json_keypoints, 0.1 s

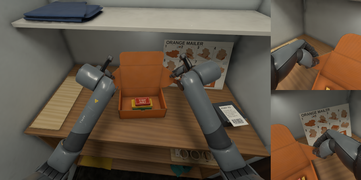R 627 -194 199, 40 54 -74, 77 -64 -5, 0, tips 16 39 123, 24 52 125, 6 53 125, -13 42 57. L 614 120 200, 45 -50 -74, -70 -71 5, 0, tips 16 -40 123, 24 -53 124, 6 -53 125, -14 -42 56. Base. Head 0 46. Camera 131 0 596, 70 0 -72, 0 -100 0
{"right": {"points": [579.5, -258.5, 288.3, 619.6, -187.6, 199.6, 635.0, -200.4, 198.6], "thumb": [15.9, 38.9, 122.8], "index": [23.9, 51.7, 124.8], "middle": [5.6, 53.2, 124.7], "ring": [-13.5, 41.8, 56.9]}, "left": {"points": [559.4, 179.4, 288.2, 606.8, 112.5, 200.0, 620.9, 126.7, 199.0], "thumb": [16.2, -39.5, 122.9], "index": [24.0, -53.1, 123.9], "middle": [5.6, -53.5, 124.6], "ring": [-13.5, -42.2, 56.3]}, "base": [0.0, 0.0, 0.000], "head": [-0.001, 0.799]}

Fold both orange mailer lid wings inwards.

{"right": {"points": [569.0, -245.2, 287.9, 615.3, -177.2, 199.9, 629.0, -191.9, 198.1], "thumb": [19.9, 62.0, 112.7], "index": [23.0, 38.2, 118.9], "middle": [5.6, 38.6, 116.9], "ring": [-13.3, 42.0, 56.4]}, "left": {"points": [550.5, 166.4, 287.0, 603.3, 103.0, 199.2, 615.8, 119.3, 197.5], "thumb": [20.9, -62.5, 112.9], "index": [23.1, -42.8, 119.5], "middle": [5.6, -39.1, 116.9], "ring": [-13.4, -42.3, 56.2]}}
